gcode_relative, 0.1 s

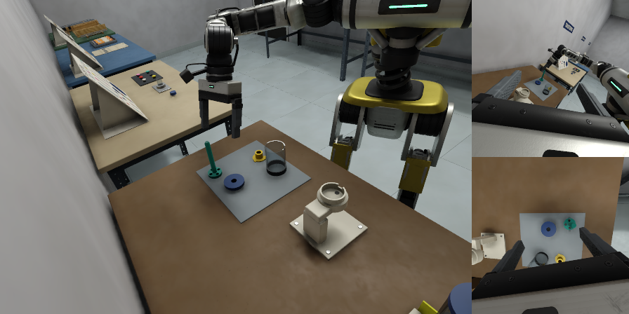R 434 -347 180, 33 1 -94, -21 -97 -9, 110. L 380 196 385, 14 -99 -7, -98 -14 13, 110. Base. Camera 892 49 545, -62 -49 -61, -52 84 -15

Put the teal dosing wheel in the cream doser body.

T1 G91 G1 X-2.1 Y-9.7 Z-2.6 A-0.9 B0.0 C-2.6 S110.0
